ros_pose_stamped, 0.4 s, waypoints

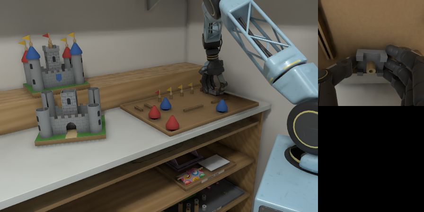R 549 -644 36, -7 -20 -98, 89 -46 3, 53, tips 0 -39 175, 30 37 178, 0 38 178, -30 37 178. Camera 115 728 455, 47 -81 -34, -87 -50 -2
pose: {position: {x: 0.5491, y: -0.6441, z: 0.0359}, orientation: {x: 0.851, y: 0.514, z: -0.083, w: 0.065}}
gripper: {position: 0.0534}
thumb: {thumb_x: 0.0000, thumb_y: -0.0392, thumb_z: 0.1754}
index: {index_x: 0.0303, index_y: 0.0372, index_z: 0.1777}
middle: {middle_x: 0.0000, middle_y: 0.0375, middle_z: 0.1781}
ring: {ring_x: -0.0303, ring_y: 0.0372, ring_z: 0.1780}

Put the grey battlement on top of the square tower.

pose: {position: {x: 0.5545, y: -0.6319, z: 0.0785}, orientation: {x: 0.851, y: 0.514, z: -0.083, w: 0.065}}
gripper: {position: 0.0387}
thumb: {thumb_x: 0.0000, thumb_y: -0.0313, thumb_z: 0.1739}
index: {index_x: 0.0303, index_y: 0.0332, index_z: 0.1777}
middle: {middle_x: 0.0000, middle_y: 0.0325, middle_z: 0.1771}
ring: {ring_x: -0.0303, ring_y: 0.0335, ring_z: 0.1773}
